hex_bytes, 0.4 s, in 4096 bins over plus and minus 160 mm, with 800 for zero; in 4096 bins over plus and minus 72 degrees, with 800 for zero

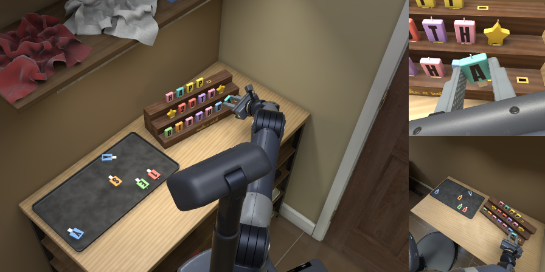R 153 1351 1406, -61 42 67, 63 -25 73, 31. Base. Camera 1461, 3 74 67, 100 -4 0

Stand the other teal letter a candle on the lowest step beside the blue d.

77F91093478F85999DBF9800800800
